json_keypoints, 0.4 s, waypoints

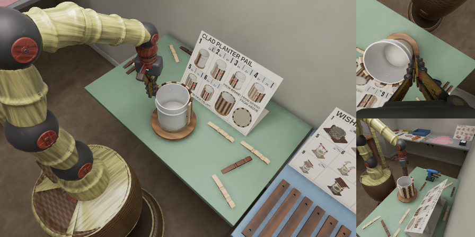R 428 59 203, 0 0 -100, -50 86 0, 0. Base. Camera 23 -472 1001, 40 38 -83, 69 -72 0
{"arm": {"points": [428.8, 59.9, 323.3, 433.4, 50.7, 203.4, 423.3, 67.9, 203.3]}, "base": [0.0, 0.0, 0.000]}

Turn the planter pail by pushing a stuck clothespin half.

{"arm": {"points": [430.1, 61.4, 331.5, 434.4, 51.9, 211.6, 424.8, 69.5, 211.5]}}
